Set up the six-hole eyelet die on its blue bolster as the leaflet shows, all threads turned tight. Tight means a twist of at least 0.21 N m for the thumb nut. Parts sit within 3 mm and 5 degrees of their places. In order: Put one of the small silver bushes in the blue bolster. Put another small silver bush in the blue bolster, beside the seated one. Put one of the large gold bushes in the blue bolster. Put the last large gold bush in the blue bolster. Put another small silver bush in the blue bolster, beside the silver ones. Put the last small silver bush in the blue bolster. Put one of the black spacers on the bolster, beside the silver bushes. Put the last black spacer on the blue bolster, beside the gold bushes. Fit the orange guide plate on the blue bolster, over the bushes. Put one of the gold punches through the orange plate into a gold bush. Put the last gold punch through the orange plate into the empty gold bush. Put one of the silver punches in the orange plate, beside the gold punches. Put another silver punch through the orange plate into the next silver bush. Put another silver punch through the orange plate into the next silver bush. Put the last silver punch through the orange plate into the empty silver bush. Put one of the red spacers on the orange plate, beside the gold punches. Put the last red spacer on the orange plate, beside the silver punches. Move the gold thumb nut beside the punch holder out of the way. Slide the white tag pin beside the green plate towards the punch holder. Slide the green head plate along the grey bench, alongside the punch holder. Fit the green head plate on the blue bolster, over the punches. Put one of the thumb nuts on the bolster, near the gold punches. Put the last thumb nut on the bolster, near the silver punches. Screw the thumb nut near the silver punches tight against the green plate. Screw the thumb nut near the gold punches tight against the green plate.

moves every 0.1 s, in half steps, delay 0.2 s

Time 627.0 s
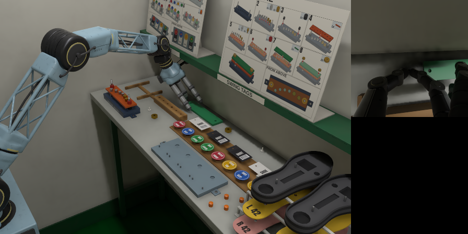C530 R509689619539591513545494411000t500486676i530615665m500509678r470615665e416597520

Ri500500499r500499500
R500498500
R500496498i500499500r500500499
R498494498
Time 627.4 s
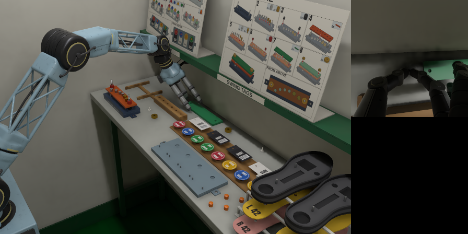C530 R509689619539591513545494411000t500486676i530611668m500509678r470611668e416597520

R495494495500496500500
R485496493500492500500
R480498488500488500500
R476498487500486500500
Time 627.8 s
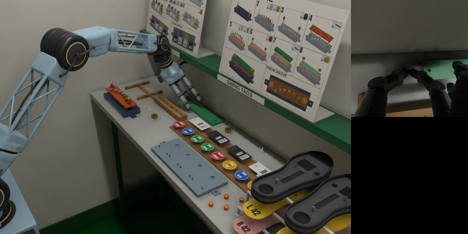C530 R509688619539591514545494411000t500486676i530610668m500509678r470610667e415596519

R477500485500486500500
R477498483500486500500
R479500485500488500500
R484500488500490502500
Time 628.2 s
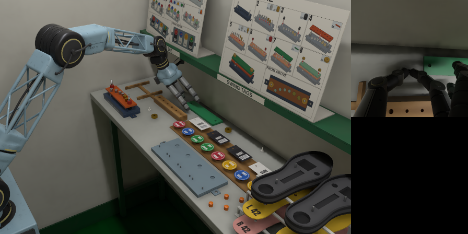C530 R505688617538591517552494415000t500486676i530610668m500509678r470611667e413592514

R489504494
R497506495
R500506500
hold
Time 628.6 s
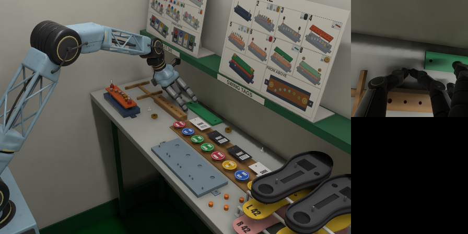C530 R501688614536591520559494420000t500486676i530610668m500509678r470611667e412589511

hold
hold
Rt500501499m500498499
R500500498t500501500m500499500
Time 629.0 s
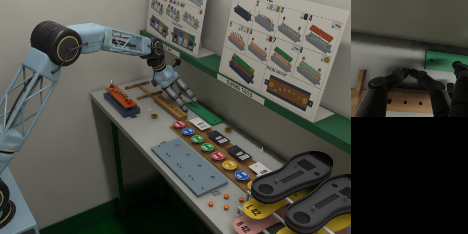C530 R501689614536591520559494420000t500486676i530610668m500510678r470611667e412589511

Rt500499500m500501500
Rt500499500
R500500500t500498500m500501500
Rt500498500m500501500
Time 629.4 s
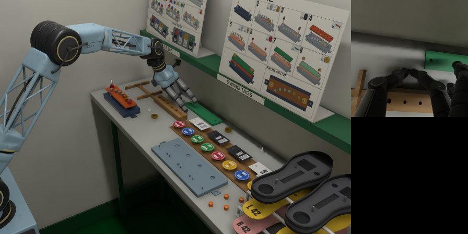C530 R501689614536591519559494420002t500486676i530610668m500511678r470611667e412589511

Rt500494500i500501499m500505499r500501499
Rt500489500i500508495m500509500r500507495
Rt500488500i500510493r500509494
Rt500489500i500510493r500511493
Ri500507494
Rt500495501i500505496m500501500r500505496
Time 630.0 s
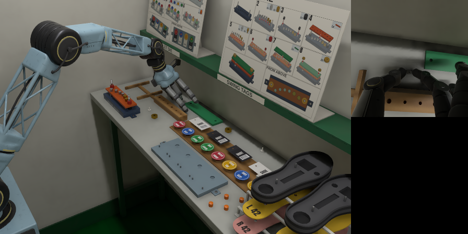C530 R501689614536591519559494420018t500477675i530616664m500518678r470616663e412589511

R500500500i500503497
R500498500t500499501
Rt500500501i500501499
R500498500t500501501
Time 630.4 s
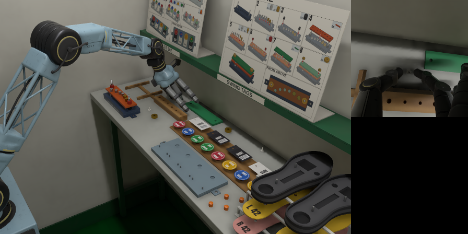C530 R501689614536591520559494419026t500471675i530624658m500520678r470624658e412589511

Rt500504500
Rt500504500
Rt500505500
R500492500
R500476500t500502500
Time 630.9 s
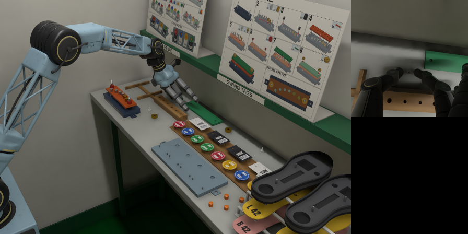C530 R501688614536591519559494420024t500473676i530625657m500521678r470624657e412589511

R489468494501500494500
R468472479504500489500
R448478467507488487500
R440472457504468493500
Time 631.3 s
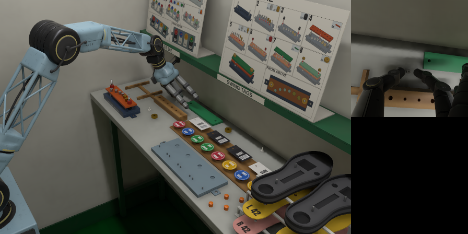C530 R501686614536591520559494420021t500476676i530625657m500521678r470624657e411587510

R446470456498454502500
R456468464492448509500e518476422
R465470472489448512500e532490433
R468468475487444512500
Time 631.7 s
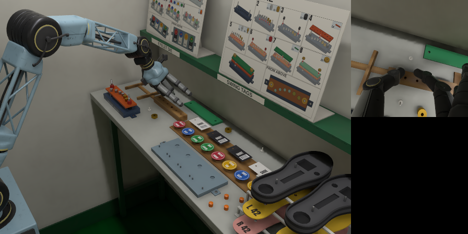C530 R489679606538588529572491431021t500476676i530625657m500521678r470624657e402577497

R466464477485440513500
R466462477481436512500
R468462477479436512500
R466462479478438510500
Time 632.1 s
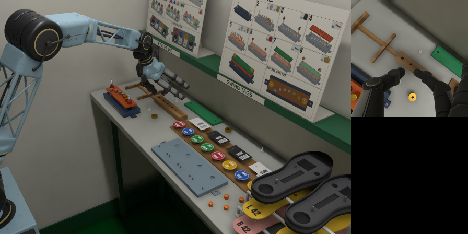C530 R481673601520593532593492465021t500476676i530625657m500521678r470624657e407575486

R464462478476442509500
R463464480474450507500
R467466481474460505500
R470476486481472502500
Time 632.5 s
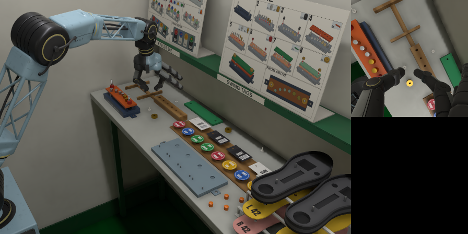C530 R474665596503597523600495508021t500476676i530625657m500521678r470624657e412577483

R476482487487482501500e505504505
R488490491
R498498498496498501500
hold
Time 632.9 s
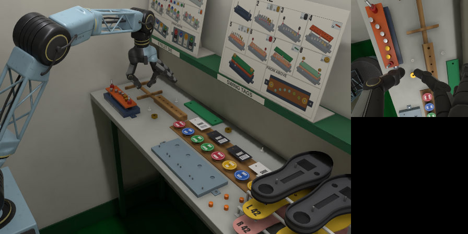C530 R467660592498599510595499530021t500476676i530625657m500521678r470624657e412577485

hold
R500498498m500501500
Rt500490503i500495504m500510503r500496503
Rt500468507i500485512m500531506r500485511
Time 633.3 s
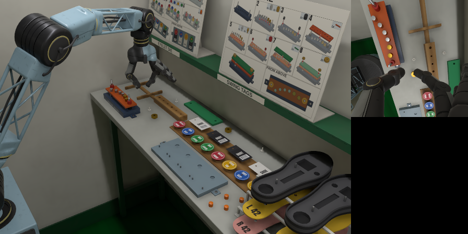C530 R467660592498600508595500531021t500476676i530625657m500521678r470624657e413578486

Rt500444504i500474518m500553504r500477516
Rt500441497i500472516m500555498r500472516
Rt500457493i500479511m500536495r500479511
Ri500489505m500522494
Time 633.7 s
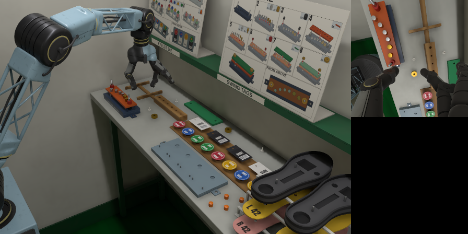C530 R467660592498600508595500531075t500451683i530612667m500549685r470612667e413578485

Rt500490496
Rt500495498m500506498
hold
Rt500499499
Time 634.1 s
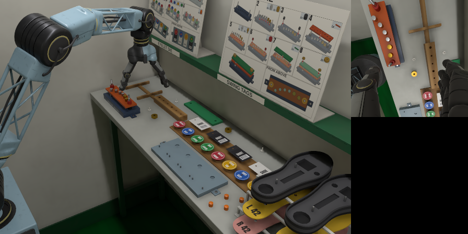C530 R467660592498600508595500531153t500410677i530591678m500589679r470591678e413578485

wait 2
Ri500501499m500502498r500499499
Ri500486505m500487505r500486505
Rm500486505r500486505
Ri500486504m500486504r500486504
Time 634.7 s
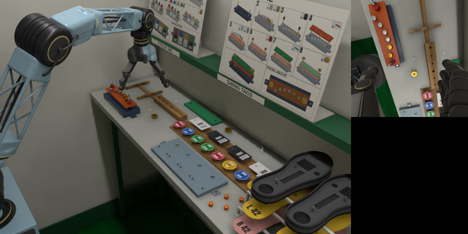C530 R467660592498600508595500531153t500408676i530591678m500591678r470590678e413578485

Ri500485503m500485503r500485503
Ri500485503m500485503r500485503
Ri500485502m500485502r500485502
Ri500485502m500485502r500485502
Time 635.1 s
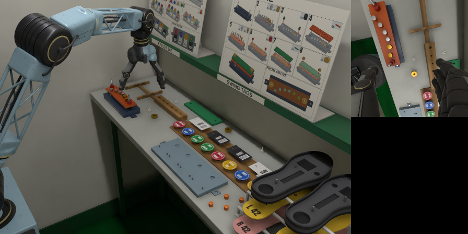C530 R467660592498600508595500531144t500408676i530574683m500575683r470574683e413578485

Ri500485501m500485501r500485501
Ri500485500m500485500r500485500
Ri500485500m500485500r500485500
Ri500485499m500485499r500485499
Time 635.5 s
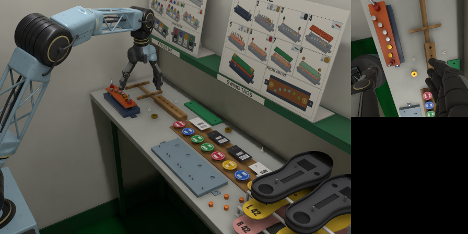C530 R467660592498600508595500531126t500408676i530556686m500556686r470555685e413578485

Rt500499500i500485499m500485499r500486499
Ri500486498m500486498r500486498e491496506
Rt500498500i500486498m500486498r500486498e481494512
Rt500498499i500486497m500486497r500486497e476492515
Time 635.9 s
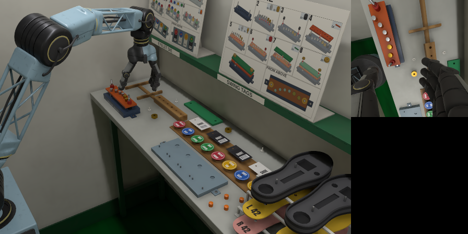C530 R467660592498600508595500531108t500407675i530538685m500538685r470537685e413578485

Ri500486497m500486497r500486497e476494515
Ri500486496m500486496r500486496e478494516
Rt500499500i500486496m500486496r500487496e479494514
Rt500499500i500487495m500487495r500487495e479494514
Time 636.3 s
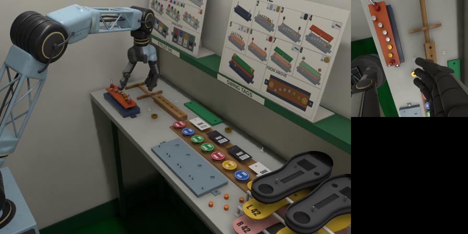C530 R467660592497600508595500531093t500405675i530521682m500521682r470521682e409577488

Ri500487494m500487494r500487494e478494516
Rt500502500i500487494m500487494r500487494e478496516
Rt500501501i500488494m500488494r500488494e478496516
R506498499498496500500i500488493m500488493r500488493
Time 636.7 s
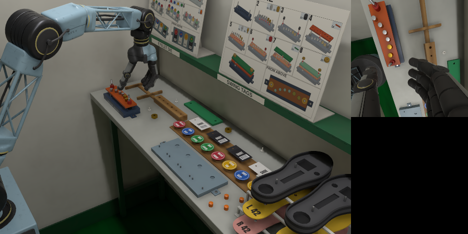C530 R467660592497600508595500531078t500403675i530505676m500505676r470505676e405575491

R521496498496490499500t500499500i500488493m500488493r500488493
R539498500494480499500t500501500i500489492m500489492r500489492
R553504503491466496500m500492493r500491493
R557510510489454496500i500495495m500494495r500494495
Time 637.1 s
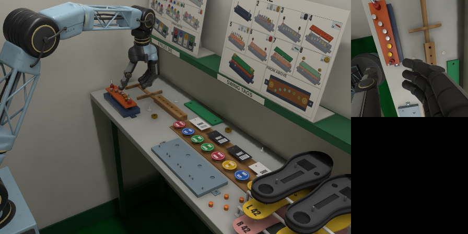C530 R469659592497600507594500534063t500404675i530490668m500490668r470490668e403576494

R556518514489444496500t500499499i500497495m500496495r500496495
R550522515491438494500i500497496m500497496
R540522512493436494500i500497496m500498496r500498496
R531522508495436495500t500499500i500498496m500498496r500498496
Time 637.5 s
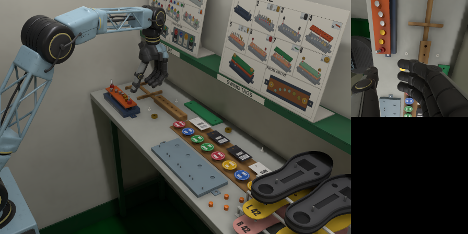C530 R478660593498600501583501556054t500405675i530482662m500482662r470482661e412583500

R523522507495436495500i500498496m500498496r500498496
R516520501497436495500i500498496m500498496r500498496
R511518496497434495500i500498496m500498496r500499496
R513520488496434497500i500498496m500498496r500499496
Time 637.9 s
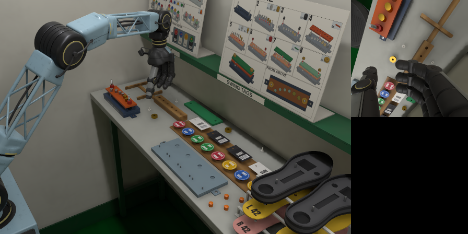C530 R487666595503600496545502589052t500404674i530479656m500479656r470478656e418589503

R509520486498436498500i500499496m500499496r500499496
R508518479498436498500i500499496m500499496r500498496
R508516471498436498500i500499496m500499496r500498496
R511516466498436500500i500499496m500499496r500499496
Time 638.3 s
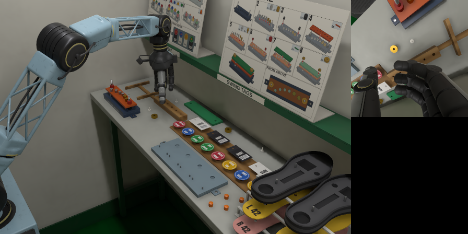C530 R489670593507600496500504600050t500404675i530477651m500477651r470477651e421588500

R512520460498436500500i500499496m500499496r500499496
R516520454498436500500i500499496m500499496r500499496
R519518449498436500500i500499496m500499496r500499496
R526518446498436500500i500499496m500499496r500499496
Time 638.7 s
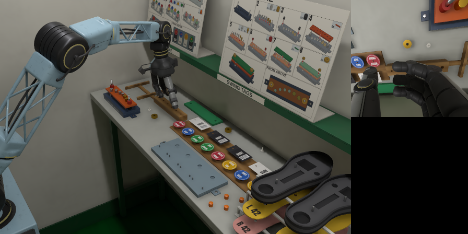C530 R492673587509600499456505590048t500404675i530475646m500475646r470475645e422586492

R532520443498434500500i500499496m500499496r500499496
R540520443498436502500i500499496m500499496r500500496
R549520443498438502500t500501500i500499496m500499496r500500496
R559522445498438500500t500502501i500500496m500500496r500500496
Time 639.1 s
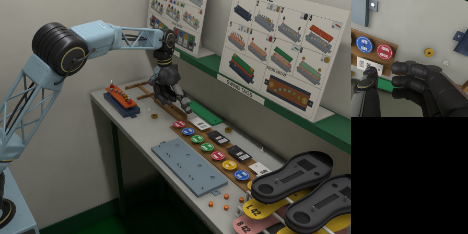C530 R496677576510599502420507560047t500404675i530474641m500474641r470474641e425584482

R568522447496438499500t500502501i500500496m500500496r500500496
R577522455496440499500i500500496m500500496r500500496e543530480
R579522465496448499500i500500496m500500496r500500496e537530500
R570516476496460497500t500501500i500500496m500500496r500500496e532530505
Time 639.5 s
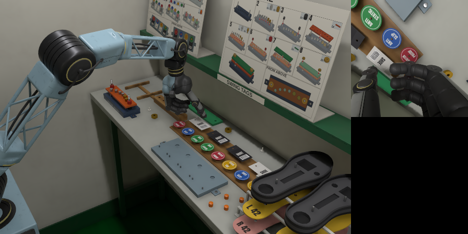C530 R508682565508600504402507520045t500406676i530474636m500474636r470474635e432588473

R554512487498476498500i500500496m500500496r500500496e528528504
R534508493498486500500i500500496m500500496r500500496e520520502
Ri500500496m500500496r500500496
Ri500500496m500500496r500500496
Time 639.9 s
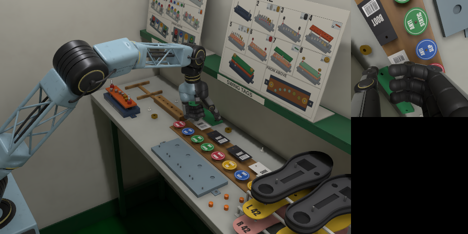C530 R522685559507600505401508490043t500408676i530473631m500473631r470474630e439594473

R500498500500502498500i500500496m500500496r500500496
Ri500500496m500500496r500500496
R500500500i500501496m500501496r500501496
Ri500501496m500501496r500501496
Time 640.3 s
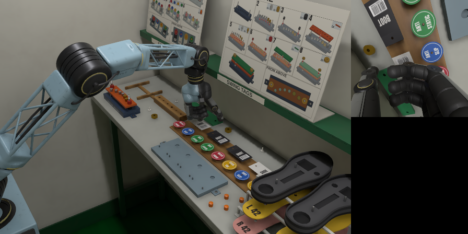C530 R524686559507600505401508488043t500407676i530474626m500474626r470474626e441595473

Ri500501496m500501496r500501496
Ri500501497
R500502502i500500498
R497510505
R496518507
R497522504
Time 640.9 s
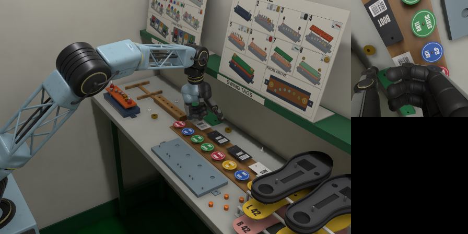C530 R524686559507600505401508488044t500407676i530475619m500475619r470475619e441595473

R500522500
R500518498
R500514500
R498508502
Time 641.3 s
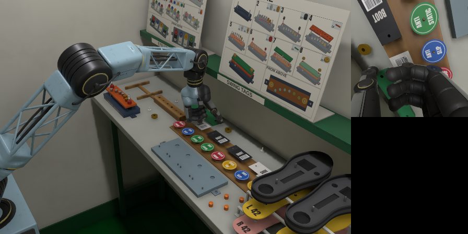C530 R523690560507600505401508488044t500407676i530475619m500475619r470475619e441596474

R494506507
R489502514t500498499
R483502525t500497499
R477500532
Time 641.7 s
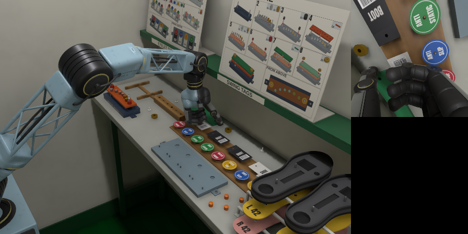C530 R523692560508600505401508488045t500407676i530475619m500475619r470475619e442596474

R471500541t500499499
R465498548t500500499
R462498555500498502500t500499499
R459500559
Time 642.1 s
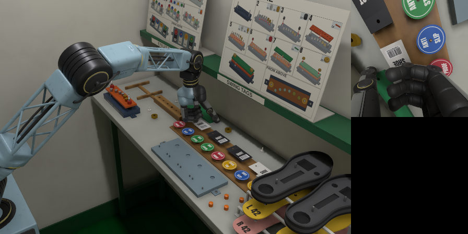C530 R519692567508600504401508488048t500404674i530475619m500475619r470475619e441596478

R459500559
R458500557t500499500
R460498557t500499500
R460500557500500502500t500499499
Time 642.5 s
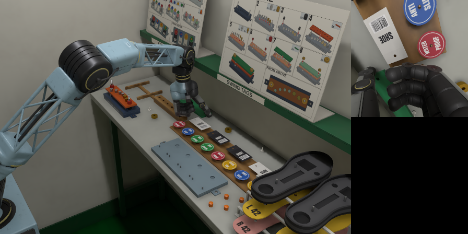C530 R511692578507600504401507488049t500402673i530475619m500475619r470475619e439597484

R462500553
R468500546t500499499
R474498535
R483498525
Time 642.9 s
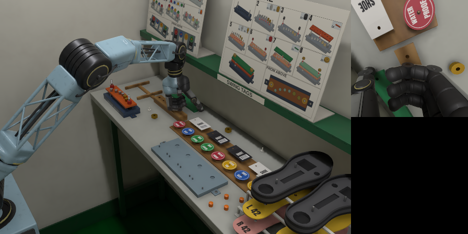C530 R503692590506600504401506488051t500401672i530475619m500475619r470475619e437598492

R489500514
Rt500499500
R498500502t500499500
hold
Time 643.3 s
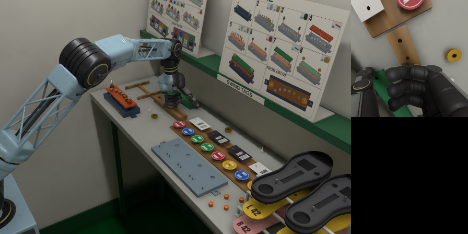C530 R499692595506600504401507488052t500399671i530475619m500475619r470475619e436599495

Rt500500499
Rt500499499
hold
hold
R496502507t500499499
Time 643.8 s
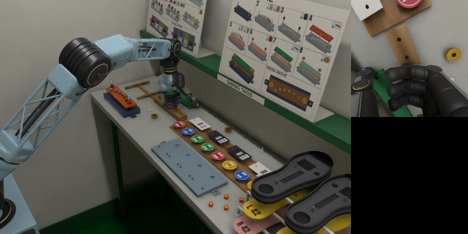C530 R499692595506600504401507488054t500398671i530475619m500475619r470475619e436599495

R490504516t500499499
R479504530
R473504541
R467502552
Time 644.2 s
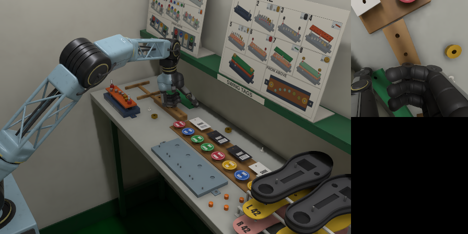C530 R497692597506600504401507488056t500395669i530475619m500475619r470475619e436599496

R464502556
R464500554
R470502547
R481502533
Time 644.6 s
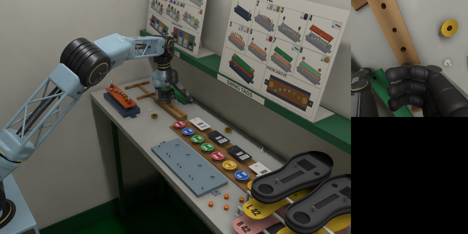C530 R491692608506600504401507488057t500394668i530475619m500475619r470475619e435602503

R487502522
R494500511
hold
hold
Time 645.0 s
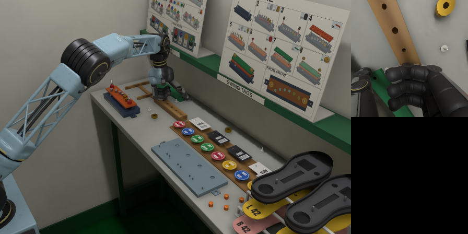C530 R487692614506600504401507488057t500394668i530475619m500475619r470475619e433604508

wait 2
R493502505
R487504514
R476504526
R471504533t500501501
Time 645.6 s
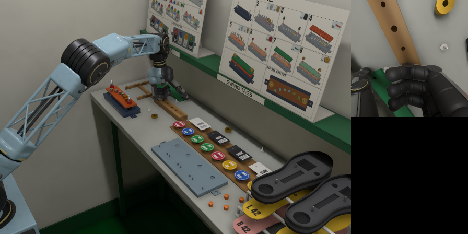C530 R486692615506600504401507488057t500394668i530475619m500475619r470475619e433604509

R463502541
R458502546
R460502547
R466500538
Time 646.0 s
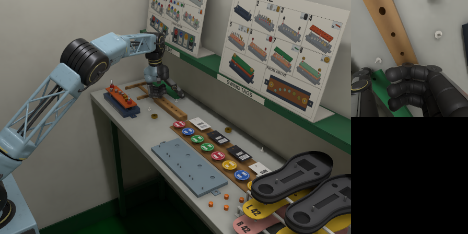C530 R481693621506600504401507488058t500394668i530475619m500475619r470475619e431605513

R476500526
R482500517t500500499
R492500509
R497500504t500499499
